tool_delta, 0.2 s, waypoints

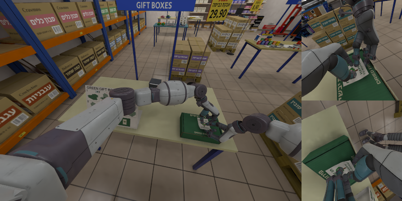R 383 602 347, -46 51 73, -10 78 -61, 10, tips 21 38 153, 23 83 155, 9 54 93. L 387 603 392, -4 98 -21, -98 0 19, 10, tips 22 -37 153, 23 -79 155, 9 -54 93. Base. Head 8 45. Camera 1499, 0 71 71, 100 0 0

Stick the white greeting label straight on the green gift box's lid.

R502498504500500500501t500500500i499500500m500500500 L501501517500501500502t500501500i500499500m500500501 B500500500
